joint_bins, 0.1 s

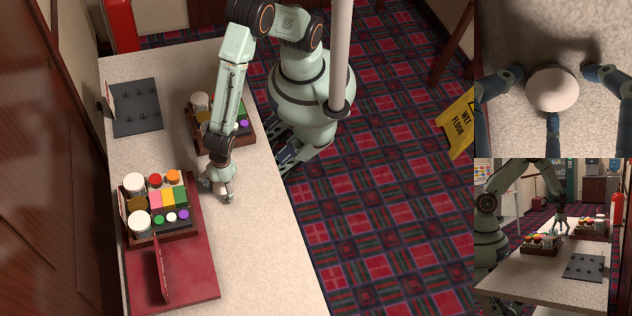R joints -45 37 107 -12 30 -108, 316 345 15, 0 0 -100, -96 29 0, 78, tips 0 -47 147, 41 23 146, -40 23 146. Torso joints 255. Base. Camera 432 1053 1260, -13 -54 -83, -97 23 0

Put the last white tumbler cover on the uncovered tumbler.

128 128 128 128 128 128 97 128 128 128 128 128 128 128 128 128 128 128 128 128
